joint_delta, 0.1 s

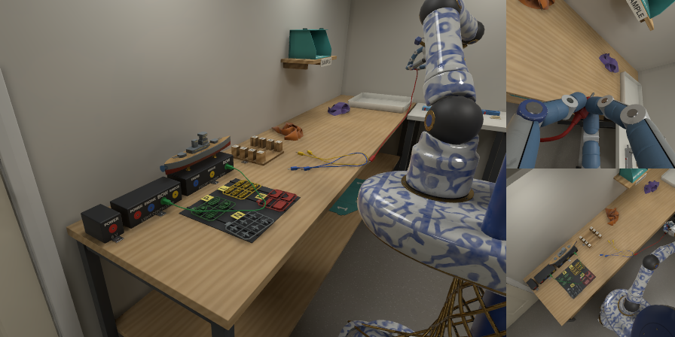R joints 61 42 -46 76 -87 -69 145, 261 -654 370, 72 -47 -50, -27 -87 42, 5, tips 0 -14 146, 3 1 145, -12 8 146. Torso joints 578. Base. Camera 51 842 514, 50 -76 -41, -84 -55 0

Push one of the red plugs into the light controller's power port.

R503503500495501502503495t500506497i498498499m506494496 B500500500
